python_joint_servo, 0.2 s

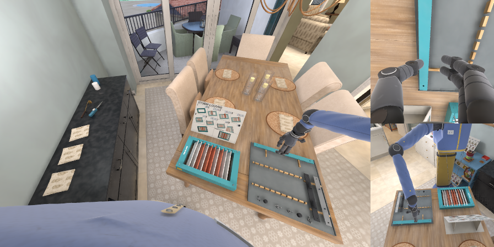R joints 84 42 -122 68 -55 9 -59, 852 -491 98, -1 1 -100, -100 2 1, 40, tips 0 -32 176, 15 31 178, -15 30 178. Torso joints 927. Base. Camera 131 19 975, 61 23 -76, 35 -94 -1
arm.servo_j([1.461, 0.731, -2.127, 1.183, -0.952, 0.149, -1.031])
arm.gripper.move(0.040)
arm.move_thumb(0.000, -0.032, 0.176)
arm.move_index(0.015, 0.031, 0.178)
arm.move_middle(-0.015, 0.030, 0.178)
torso.move(0.927)
base.move(0.000, 0.000, 0.000)

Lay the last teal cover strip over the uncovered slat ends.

arm.servo_j([1.425, 0.701, -2.134, 1.073, -0.926, 0.186, -1.082])
arm.move_middle(-0.015, 0.031, 0.178)
